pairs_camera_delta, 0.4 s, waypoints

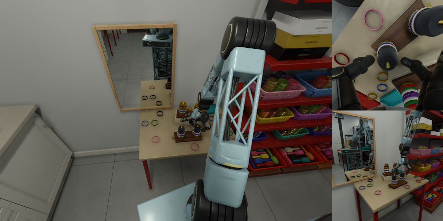R 232 123 1064, -2 70 71, -77 -46 44, 62, tips 0 -43 169, 30 123 159, 0 42 171, -30 124 158. Base. Camera 955, 0 -71 -71

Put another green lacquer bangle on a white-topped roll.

position x=+49 y=-31 z=-53 rotation rx=-0.2 ry=+0.0 rz=+0.0 grip=-2 thumb thumb_x=+0 thumb_y=+2 thumb_z=-1 index index_x=+0 index_y=+1 index_z=-2 middle middle_x=+0 middle_y=-2 middle_z=-1 ring ring_x=+0 ring_y=+0 ring_z=+0 | base forward=+0 left=+0 turn_left=+0.0
